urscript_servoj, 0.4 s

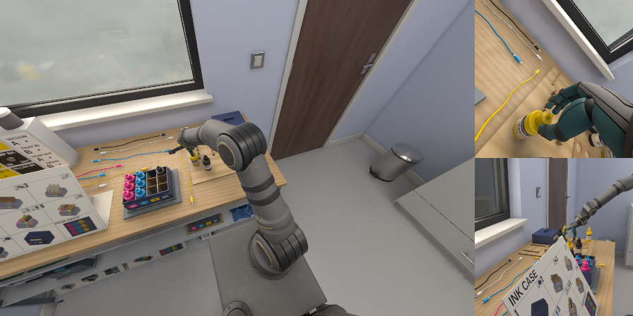R joints -12 36 12 91 -49 27 61, 583 173 116, 0 0 -100, 100 -4 0, 28, tips 13 19 105, 20 59 106, 5 60 105. Torso joints 544. Base. Camera 12 134 711, 59 -21 -78, -33 -94 0
servoj([-0.2120, 0.6217, 0.2099, 1.5911, -0.8581, 0.4645, 1.0728])
rq_move(167)
set_thumb([0.013, 0.019, 0.105])
set_index([0.020, 0.059, 0.106])
set_middle([0.005, 0.060, 0.105])
set_torso([0.544])
set_base([0.000, 0.000, 0.0000])

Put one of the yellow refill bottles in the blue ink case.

servoj([-0.2168, 0.6597, 0.1987, 1.6008, -0.9256, 0.4197, 1.1402])
rq_move(247)
set_thumb([0.013, 0.026, 0.105])
set_index([0.020, 0.048, 0.106])
set_middle([0.006, 0.052, 0.105])
set_base([0.000, 0.000, -0.0001])
